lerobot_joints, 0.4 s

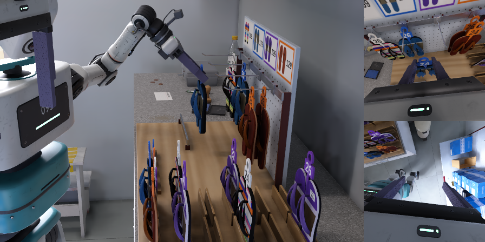R joints -2 140 39 86 -35 115 -151, 311 -311 1345, 0 0 -100, 0 -100 0, 128. L joints 146 104 -100 126 -105 100 37, 385 519 1193, 65 26 -71, 37 -93 0, 50. Torso joints 392. Base. Camera 702 -836 1572, -25 90 -36, 96 28 1
{"right_j1.pos": -2.1, "right_j2.pos": 140.0, "right_j3.pos": 39.1, "right_j4.pos": 86.3, "right_j5.pos": -35.1, "right_j6.pos": 115.1, "right_j7.pos": -150.8, "right_grip.pos": 100, "left_j1.pos": 146.2, "left_j2.pos": 103.9, "left_j3.pos": -100.4, "left_j4.pos": 126.2, "left_j5.pos": -105.4, "left_j6.pos": 99.8, "left_j7.pos": 36.6, "left_grip.pos": 39, "t1.pos": 391.6, "forward.pos": 0.0, "left.pos": 0.0, "turn_left.pos": 0.0}

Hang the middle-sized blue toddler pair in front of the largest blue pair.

{"right_j1.pos": -2.1, "right_j2.pos": 140.0, "right_j3.pos": 39.1, "right_j4.pos": 86.3, "right_j5.pos": -35.2, "right_j6.pos": 115.1, "right_j7.pos": -150.9, "right_grip.pos": 100, "left_j1.pos": 144.6, "left_j2.pos": 107.6, "left_j3.pos": -95.9, "left_j4.pos": 116.2, "left_j5.pos": -105.7, "left_j6.pos": 98.5, "left_j7.pos": 22.3, "left_grip.pos": 35, "t1.pos": 391.6, "forward.pos": 0.0, "left.pos": 0.0, "turn_left.pos": 0.0}
